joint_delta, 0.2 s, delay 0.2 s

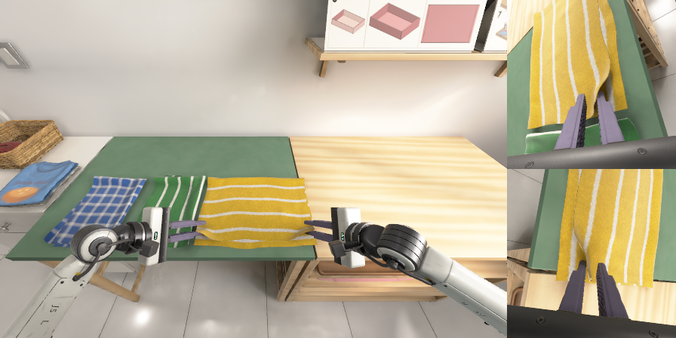R joints 4 53 -34 128 -148 57 -44, 426 -173 809, 54 35 -77, 82 0 57, 17. L joints -10 31 -5 120 -125 63 -85, 426 164 807, 47 -57 -67, -82 0 -57, 17. Torso joints 368. Base. Head 0 45. Camera 151 0 1339, 71 0 -71, 0 -100 0

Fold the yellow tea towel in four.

R470530515519501480510500 L471515521514519492490500 B500500500 E500500
